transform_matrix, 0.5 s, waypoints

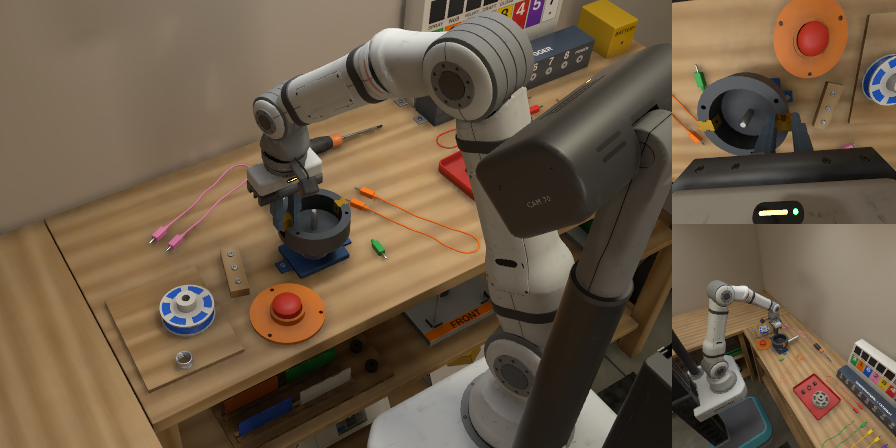R 508 130 966, 1 0 -100, 1 100 0, 18. Base. Camera -334 593 1920, 59 -39 -71, -53 -84 2
matrix: -1.000 0.012 0.006 0.508 0.012 1.000 -0.001 0.130 -0.006 -0.001 -1.000 0.966; gripper: 0.018
base: 0.000 0.000 0.000

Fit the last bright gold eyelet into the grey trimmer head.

matrix: -1.000 -0.016 0.007 0.510 -0.016 1.000 0.002 0.130 -0.007 0.002 -1.000 0.963; gripper: 0.000
